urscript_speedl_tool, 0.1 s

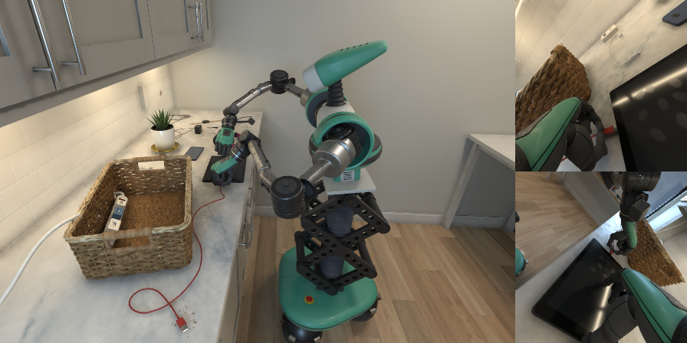R -138 560 1179, -16 99 -4, -2 -4 -100, 64, tips 15 -9 123, 16 96 126, 6 44 74, -10 40 66, -21 39 60. L -141 578 963, -6 99 -10, 98 8 19, 0, tips 15 -37 107, 19 -50 108, 6 -45 63, -10 -43 56, -22 -42 51. Base. Camera 1494, 0 47 88, 100 -1 0

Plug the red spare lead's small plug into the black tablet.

speedl(in_tool([0.002, 0.005, -0.002, 0.00, 0.00, 0.00]), a=5) # right
rq_move(94) # right
set_thumb([0.000, 0.000, 0.000]) # right
set_index([0.000, 0.000, 0.000]) # right
set_middle([0.000, 0.000, 0.000]) # right
set_ring([0.000, 0.000, 0.000]) # right
set_little([0.000, 0.000, 0.000]) # right
speedl(in_tool([0.015, -0.002, -0.001, 0.00, 0.00, 0.00]), a=5) # left
rq_move(255) # left
set_thumb([0.000, -0.020, -0.010]) # left
set_index([0.000, 0.010, -0.010]) # left
set_middle([0.000, 0.000, 0.000]) # left
set_ring([0.000, 0.000, 0.000]) # left
set_little([0.000, 0.000, 0.000]) # left
set_base([0.000, 0.000, 0.00])
